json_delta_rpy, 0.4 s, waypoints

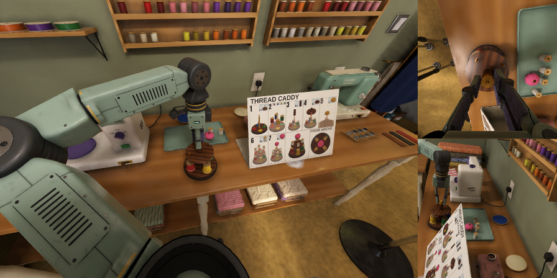R 628 -79 155, 1 0 -100, 98 -18 1, 27. Base. Camera 236 -20 537, 71 -18 -68, -25 -97 0

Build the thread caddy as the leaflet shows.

{"arm": {"position": {"x": -0.2, "y": -0.1, "z": -0.1}, "rotation": {"roll": 0.0, "pitch": 0.0, "yaw": -18.7}, "grip": 0.00}, "base": {"forward": -0.4, "left": 0.4, "turn_left": 0.0}}
